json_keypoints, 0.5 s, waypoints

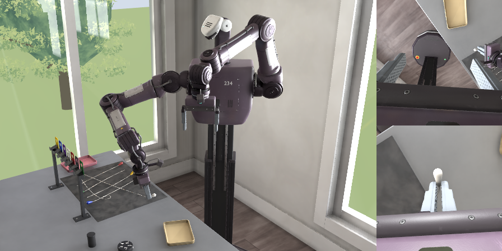R 343 -302 73, -6 19 -98, 95 32 0, 7. L 439 -67 445, 0 0 -100, 0 -100 0, 110. Camera 1940 54 1049, -92 -10 -37, -11 99 0
{"right": {"points": [350.7, -324.9, 190.4, 330.5, -306.6, 72.8, 356.2, -297.8, 72.9]}, "left": {"points": [439.6, -67.1, 564.8, 439.3, -131.8, 444.7, 439.4, -1.8, 445.0]}}

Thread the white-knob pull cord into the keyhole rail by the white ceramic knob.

{"right": {"points": [359.7, -236.7, 203.3, 338.1, -193.3, 92.7, 364.3, -188.1, 92.9]}, "left": {"points": [439.1, -67.0, 565.0, 438.9, -131.8, 444.9, 439.0, -1.8, 445.1]}}
